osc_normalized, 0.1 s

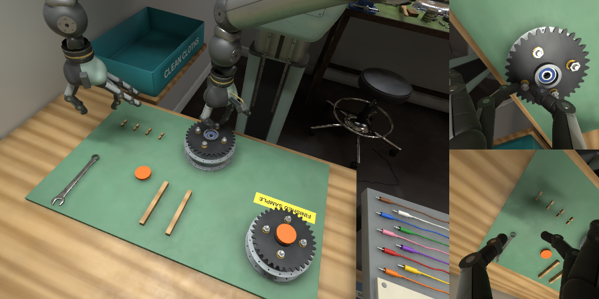R 466 -391 145, -1 0 -100, -64 77 0, 58, tips 0 -39 145, 23 103 129, 0 37 146, -23 101 131. L 341 -91 101, -1 0 -100, 83 -56 0, 12, tips 0 17 144, 23 -102 130, 0 -13 146, -23 -99 132. Base. Camera 869 66 626, -64 -15 -76, -34 94 10

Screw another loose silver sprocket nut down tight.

[0.000, 0.000, 0.000, 0.000, 0.000, 0.000, 0.08, 0.000, 0.000, 0.000, 0.000, 0.000, 0.000, 0.000, 0.000, 0.000, 0.000, 0.000, 0.000, 0.002, 0.002, -0.001, 0.000, 0.003, -0.346, 1.00, 0.000, -0.013, -0.005, 0.000, 0.020, 0.017, 0.000, 0.020, -0.006, 0.000, 0.018, 0.017, 0.000, 0.000, 0.000]
